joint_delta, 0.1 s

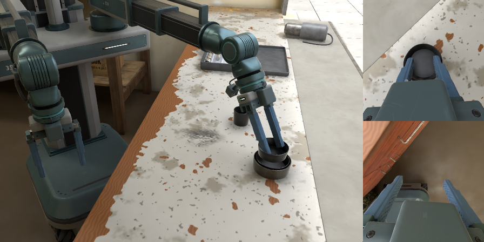R joints 3 83 88 0 -90 3, 620 -197 719, -1 0 -100, -11 -99 0, 80. L joints 4 128 159 0 -56 0, 870 226 759, 56 3 -83, 7 -100 1, 37. Torso joints 468. Camera 1272 -290 1217, -71 46 -53, 55 84 0

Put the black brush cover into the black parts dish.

L504500500503499498507
